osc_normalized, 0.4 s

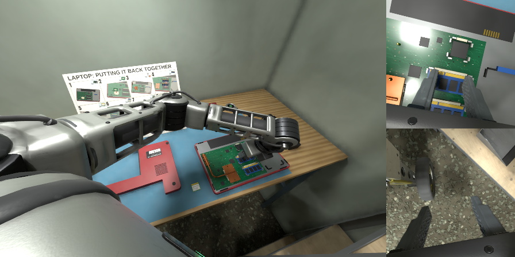R -37 -281 498, 15 -5 -99, 15 -99 8, 60. L 465 -6 893, 23 24 -95, 73 -69 0, 37. Base. Head 28 47. Camera 110 37 1349, 60 32 -73, 47 -88 0

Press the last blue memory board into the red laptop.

[0.000, 0.000, 0.000, 0.000, 0.000, 0.000, -0.08, 0.000, 0.000, -0.034, 0.000, 0.000, 0.000, 0.35, 0.000, 0.000, 0.000, 0.000, 0.000]
